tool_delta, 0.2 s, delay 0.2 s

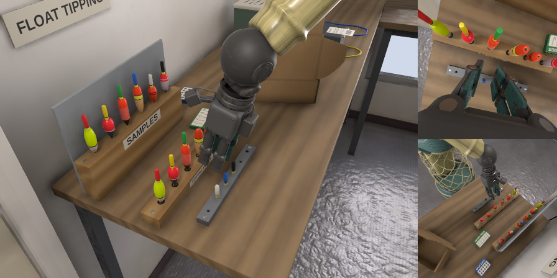R -1 443 510, -23 96 13, 47 0 88, 28. Camera 1333, -2 62 78, 100 3 0

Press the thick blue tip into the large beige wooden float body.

R479500538500500500500
